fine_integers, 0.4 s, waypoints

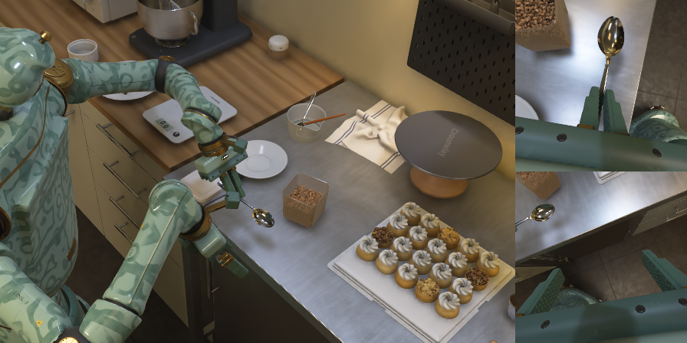R 526 -124 164, 40 29 -87, 58 -81 0, 110. L 521 136 66, 40 -24 -88, -69 -72 -12, 8. Camera 639 -1011 1195, -5 74 -68, 100 8 2
52569,-12392,16381,-27570,-8867,-7306,10969,52112,13557,6635,27537,-11559,7353,825

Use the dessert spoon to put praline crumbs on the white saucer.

52588,-12405,16366,-27566,-8863,-7294,11000,59996,21240,16168,27065,-14683,976,0
